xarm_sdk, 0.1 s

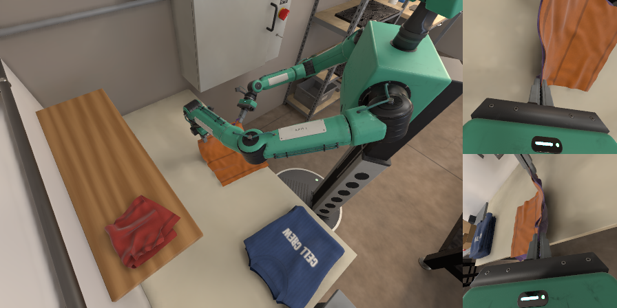R 563 -35 893, 16 82 -56, 71 -49 -51, 3. L 701 161 894, -18 -4 -98, -82 56 13, 3. Base. Camera 405 824 1776, 13 -57 -81, -96 -29 5
right.set_servo_cartesian([563.4, -35.4, 892.6, -137.3, -40.7, 24.3])
right.set_gripper_position(25)
left.set_servo_cartesian([701.2, 160.7, 893.7, 172.7, -7.8, -123.6])
left.set_gripper_position(21)
base.move(0.0, 0.0, 0.0)

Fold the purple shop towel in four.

right.set_servo_cartesian([552.6, -27.4, 914.2, -146.7, -43.4, 31.2])
right.set_gripper_position(0)
left.set_servo_cartesian([691.6, 168.9, 912.8, 174.6, -7.8, -123.9])
left.set_gripper_position(0)
base.move(0.2, -0.2, 0.0)
